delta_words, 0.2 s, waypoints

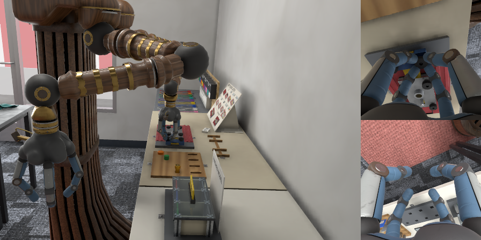R -326 446 728, 0 100 0, 93 0 37, 60, tips 0 -40 179, 40 0 179, 0 40 179, -40 0 179. L -33 589 1605, 0 100 0, -82 0 -57, 22, tips 0 21 179, 20 -4 178, -4 -21 178, -21 3 179. Base. Camera 644, 2 29 96, 100 -5 0

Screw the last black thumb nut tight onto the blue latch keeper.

R right 0 tipaway 0 open 1t500500500i500500501m500500501r500500501 L up 2 away 1 cw 27 close 15t500484491i480509488m506521488r523495486 B500500500
